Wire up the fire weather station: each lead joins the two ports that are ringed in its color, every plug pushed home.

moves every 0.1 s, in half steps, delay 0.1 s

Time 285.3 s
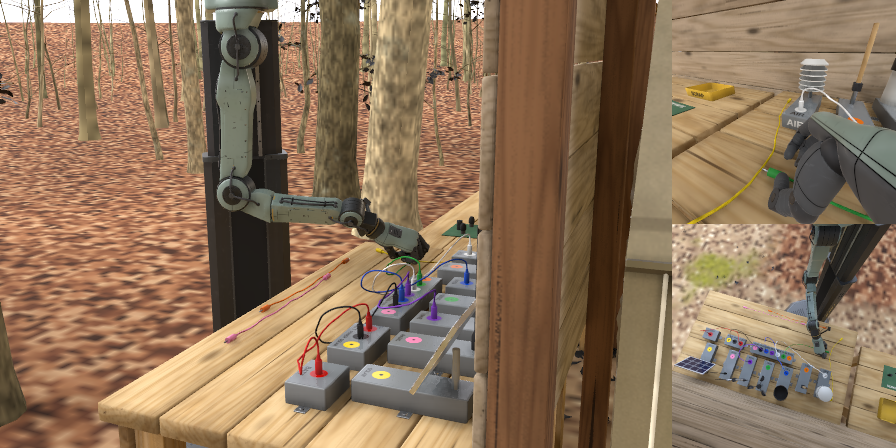C513 R556650782524582552595492469013t522534628i523579630m508553590r487548580e428593766

R501516504t500501500i500498500
R500510502t500505500i500495500
hold
R500500500i501495500
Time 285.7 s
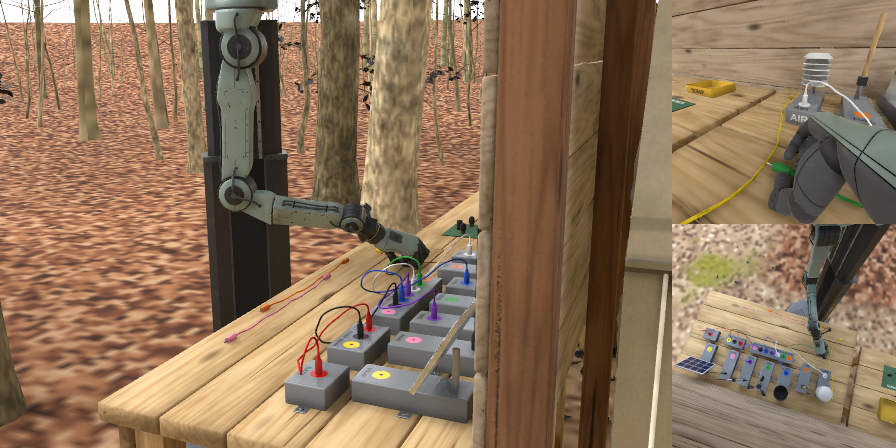C513 R556654783524582552595492469011t522535629i523577630m508553590r487548580e429593766

R500500500i501495500
Rt500501500i501495500
Rt500502500i500495500
Rt500502500i500495500
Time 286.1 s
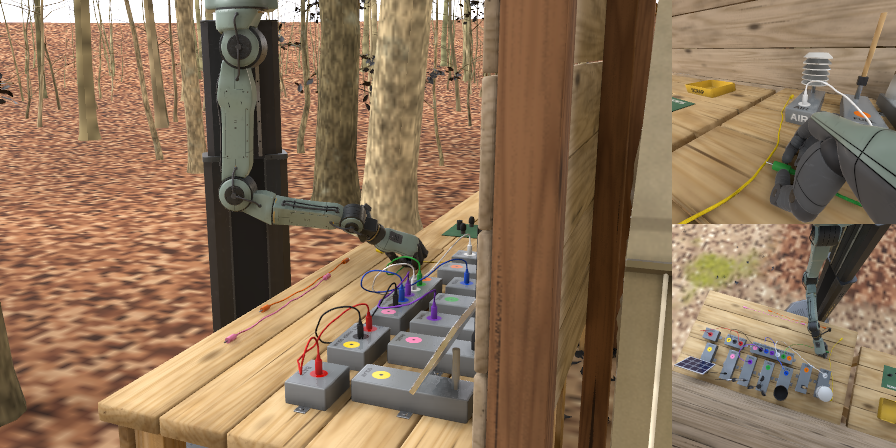C513 R556654783524582552595492469004t522539629i525571631m508553590r487548580e429593766

Rt500504500i501495500
Rt500501499i500499499
Rt501504498i501497497m500500497r500500498
R500494500t501507496i501494495m500499496r500500496
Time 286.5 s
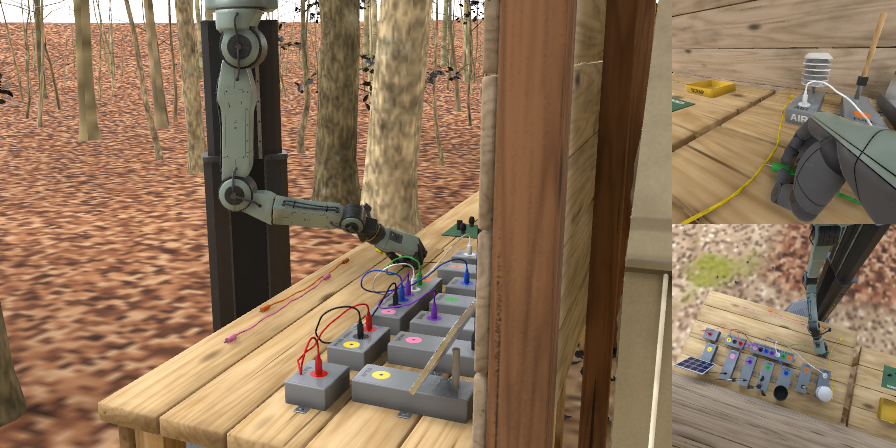C513 R556654783524582552595492469000t522540629i525567632m508553590r487548580e429593766

R500486500t501508496i502492495m500500496
R500474500t500504498i501495497m500500496r500500496
R498468500t500503499i500496498m500500496r500500497
R500478500m500500496r500500497
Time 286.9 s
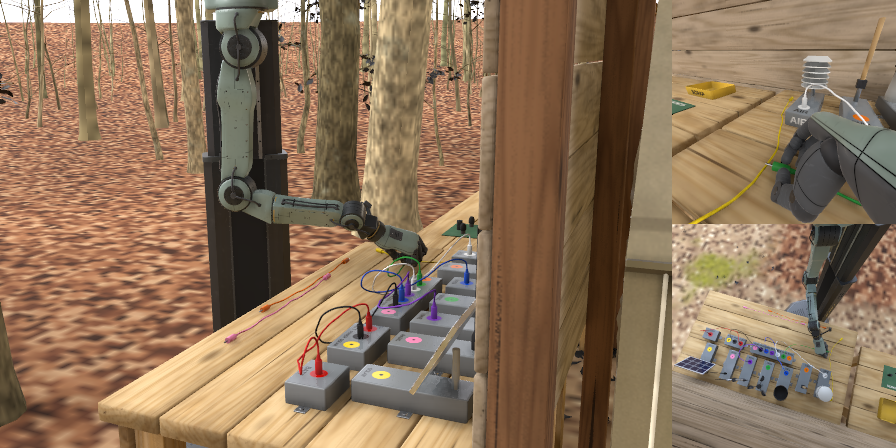C513 R556651783524582552595492469000t523541628i525568630m508553585r487549575e428593766

Rm500500496r500501497
Rm500500496r500501497
R500500500
R500498500t500504498i501495498m500501497r500501497
